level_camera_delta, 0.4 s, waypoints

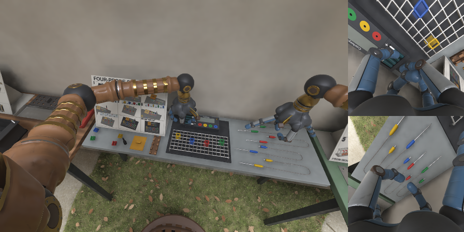R 498 632 422, 0 100 0, 16 0 99, 15, tips 0 -18 163, 146 0 158, 0 18 163, -146 0 158. L 49 714 562, 1 100 5, -17 5 -98, 0, tips 0 -11 161, 38 0 178, 0 24 113, -40 0 179. Base. Camera 766, 0 77 64, 100 0 0

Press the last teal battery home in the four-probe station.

R499500500500500500501t500500500i501500500m500501500r499500500 L500507500499500500500t500496495i504499503m500501501r500500500 B500500500
